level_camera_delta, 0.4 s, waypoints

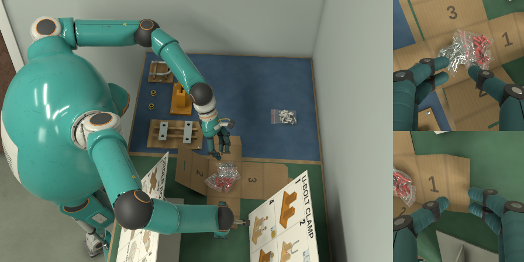R 74 1508 849, 5 88 46, -6 47 -88, 25, tips 0 -22 145, 12 20 147, -12 21 147. L 76 1459 1085, 28 92 -29, -44 -14 -89, 25, tips 0 22 146, 12 -20 147, -12 -21 146. Base. Camera 1557, 0 78 63, 100 0 0

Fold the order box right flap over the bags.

R500500500500500500501t500500500i500500500m500500499 L515510618476474544501t500501500i500500500m500500500 B500500500
